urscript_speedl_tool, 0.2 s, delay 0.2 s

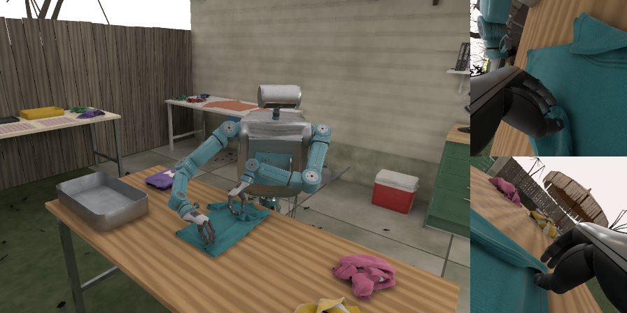R -89 742 1036, 37 85 -37, 60 -52 -60, 21, tips 15 29 124, 21 65 125, 4 64 125. L 32 741 1277, 17 93 -32, 89 0 47, 25, tips 15 -27 124, 21 -67 125, 4 -67 125. Base. Camera 1576, 1 34 94, 100 -2 0

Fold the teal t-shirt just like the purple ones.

speedl(in_tool([0.009, -0.020, -0.119, 0.32, -0.07, 0.14]), a=5) # right
rq_move(182) # right
set_thumb([0.000, 0.000, 0.000]) # right
set_index([0.000, 0.000, 0.000]) # right
set_middle([0.000, 0.008, 0.001]) # right
speedl(in_tool([-0.053, -0.012, -0.086, 0.08, 0.41, 0.27]), a=5) # left
rq_move(169) # left
set_thumb([0.000, 0.000, 0.000]) # left
set_index([0.000, 0.000, 0.000]) # left
set_middle([0.000, 0.000, 0.000]) # left
set_base([0.000, 0.000, 0.00])
